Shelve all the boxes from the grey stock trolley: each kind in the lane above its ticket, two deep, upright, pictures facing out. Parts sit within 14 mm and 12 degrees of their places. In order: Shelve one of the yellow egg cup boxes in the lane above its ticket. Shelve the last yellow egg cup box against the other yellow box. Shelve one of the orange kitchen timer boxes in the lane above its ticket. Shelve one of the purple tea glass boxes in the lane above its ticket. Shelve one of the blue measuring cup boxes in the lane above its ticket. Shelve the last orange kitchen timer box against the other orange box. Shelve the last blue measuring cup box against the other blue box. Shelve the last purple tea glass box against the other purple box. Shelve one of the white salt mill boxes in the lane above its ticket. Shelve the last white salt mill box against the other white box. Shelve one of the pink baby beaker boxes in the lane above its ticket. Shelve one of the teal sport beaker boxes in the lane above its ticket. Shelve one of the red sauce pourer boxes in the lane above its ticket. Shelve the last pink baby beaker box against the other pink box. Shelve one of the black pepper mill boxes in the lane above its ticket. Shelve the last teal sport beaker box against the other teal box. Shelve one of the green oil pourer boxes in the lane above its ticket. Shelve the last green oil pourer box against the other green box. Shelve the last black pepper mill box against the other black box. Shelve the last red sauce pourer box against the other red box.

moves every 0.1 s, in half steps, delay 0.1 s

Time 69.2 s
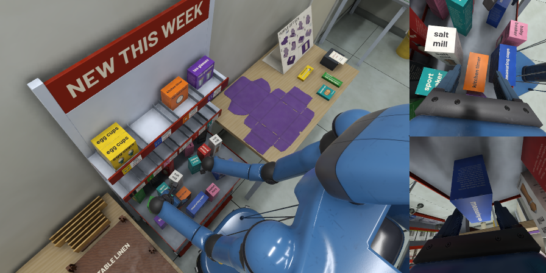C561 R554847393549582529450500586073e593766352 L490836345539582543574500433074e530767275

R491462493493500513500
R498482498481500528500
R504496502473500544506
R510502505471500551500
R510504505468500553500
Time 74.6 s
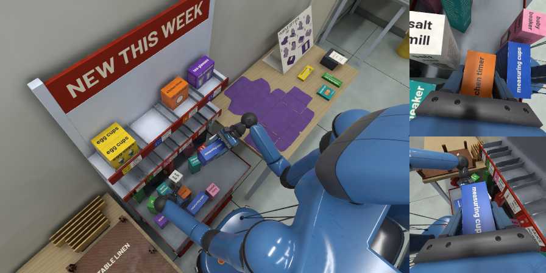C561 R525775381432561459441487579060e615770349 L494848349539582542574500433060e527766279

R467386470502496502500 L542448524
R465386472504498504500 L564456543500500500500
R460386474504498504500 L576464564500498500500
R458388476503496506500 L578466578
R452390479507494511500 L573460588
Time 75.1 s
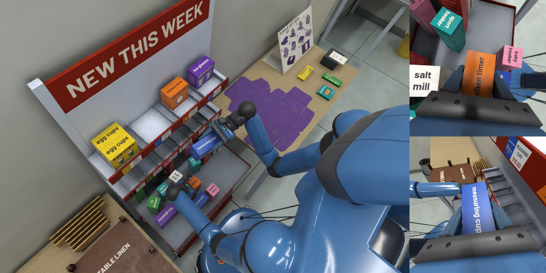C561 R515744373432561460439483577060e600766360 L509835361538582542574500433060e536768276

R444392480509492513500 L569458590
R436394481511488515500 L572462584
R429400483509486515500 L577474570
R419412488503486508500 L587498553
R412428493498488500500 L597524536
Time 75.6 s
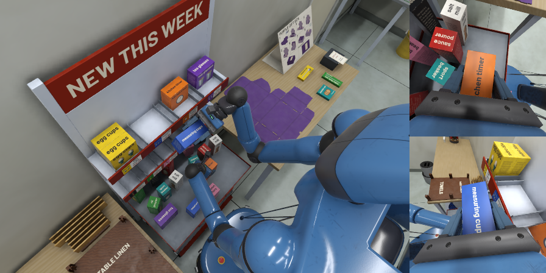C561 R497715368429556457434470569060e576753371 L530827383538582542574500433060e538767285

R411450501495492489500 L602544521
R417472510492494483500 L602556508
R441488510491496485500 L593560499
R467496509493498491500 L581556496
R487500505496500496500 L559542496
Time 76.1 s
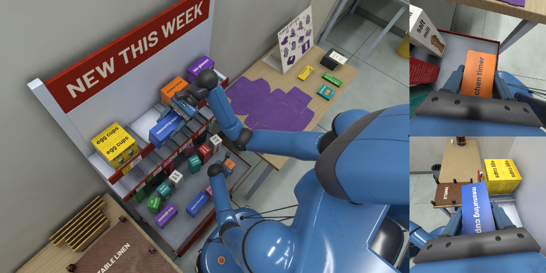C561 R476706369439560448426482565060e556734377 L557841387538582542574500433060e545767287

L536524498
L516510500
hold
hold
hold
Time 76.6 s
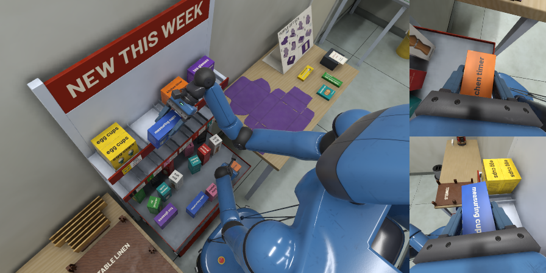C561 R476706369440561448426483565060e555733377 L564846387538582543574500433060e547766288

hold
hold
hold
hold
hold
R491498509 L500510498
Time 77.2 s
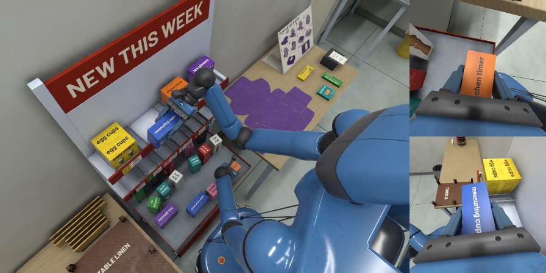C561 R476706370440561448426483565060e555733377 L564846387538582543574500433060e547766288

R480498520 L500518498
R464500535 L500522500
R451502545 L500520500
R449502547 L500514500
R451500543 L500508500500498500513
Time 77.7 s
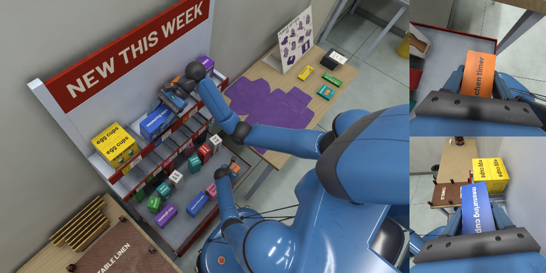C561 R466707378440561448426483565060e552727380 L564851387538582542574500433060e546766291

R460502536 L500504500
R471506527
R482512516
R491520509 L502500498
R495520506
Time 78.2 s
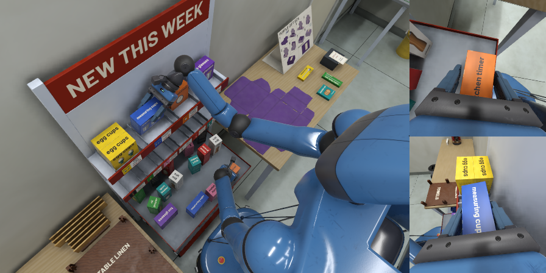C561 R458709386440561448426483565060e549719384 L564852387538582543575500434073e546765292

R498518502
R500512500
R500508498500500500514 L500498498
L498488496
R502500498 L495476493
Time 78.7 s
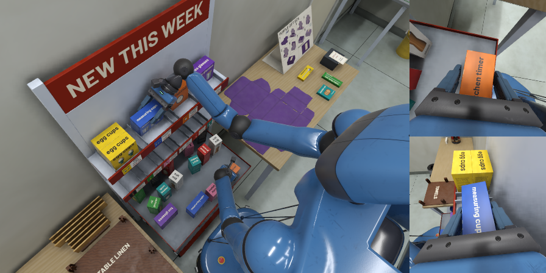C561 R457714386440561448426483565060e550721383 L564852387538582543575500434073e546765291

L489460489
L487446487502500500500
L488446485506500497500
L489452485511502489506
L491470487520502480500
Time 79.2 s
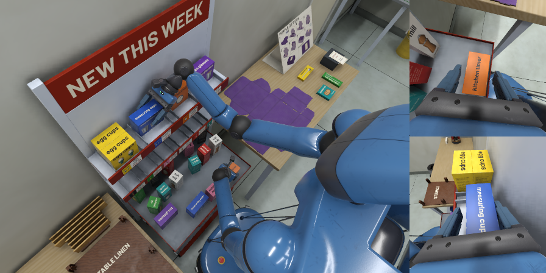C561 R457714386440561448426483565074e550721383 L561839383540580545575500434073e546768282

R502498500 L491486489527500475500
R506488503 L493492491524500478500
R511476507 L494490495516500486500
R521460512 L496494498509500493500
R529450515502500502500
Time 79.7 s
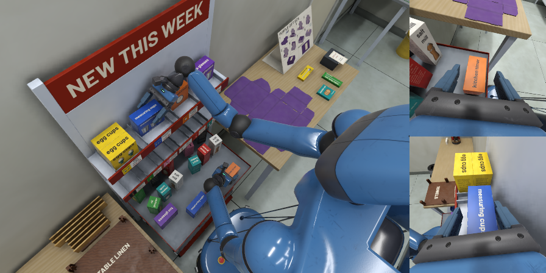C561 R459710387440561448426483565074e550720384 L558835381553562558575500433079e546769275

R530450517504502504500
R533458515505504509500
R545482509509504515500
R560510500512506517500
R579532494512508519500
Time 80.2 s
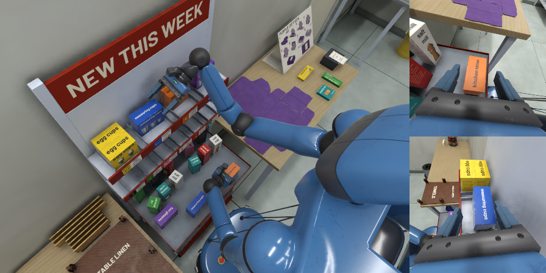C561 R469701391433558454430473566074e554722387 L558835381553561559575500433079e546769274

R593546491512508517505
R599556494511510513500
R599562496507512509500
R597568500502512504500
R594572504498514500500
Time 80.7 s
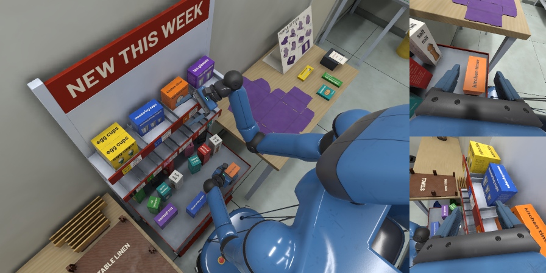C561 R495715390422552467442458570079e574748381 L558835381553561559574500433079e546769274

R592574509496516496500
R593576514493518491500
R593578518491520489500
R590580521487522489500
R590578525485524488500
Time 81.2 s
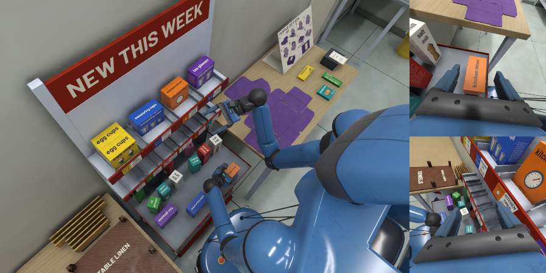C561 R521736393420555478454465581079e598764369 L558835381553561559575500433079e546769274

R589578529483526486500
R589578531479530486500
R589576533477532488500
R589574533477532490500
R591574533477534490500
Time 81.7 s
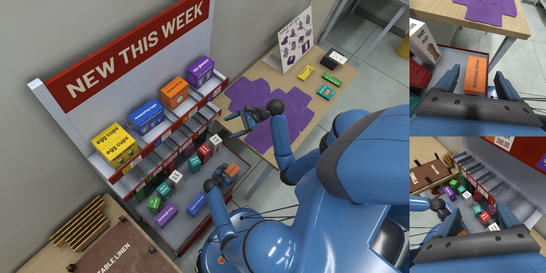C561 R546757402421561488475486596079e616770352 L558835381553561559575500433079e546769274

R593572532477536490500
R593568530477538492500
R589562529477536494500
R580554524478532496500
R556540518486524499500
